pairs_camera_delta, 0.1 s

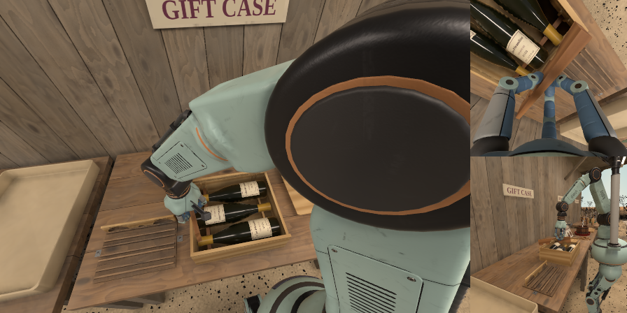R -142 173 570, -2 62 79, -93 28 -24, 6, tips 0 -17 147, 4 5 145, -6 6 145. Base. Camera 1563, 0 -66 -75

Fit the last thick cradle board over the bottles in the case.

position x=+26 y=+11 z=+11 rotation rx=+0.0 ry=+5.3 rz=+6.0 grip=+16 thumb thumb_x=+0 thumb_y=+26 thumb_z=-15 index index_x=-26 index_y=-18 index_z=-23 middle middle_x=+26 middle_y=-16 middle_z=-22 | base forward=+0 left=+0 turn_left=+0.0
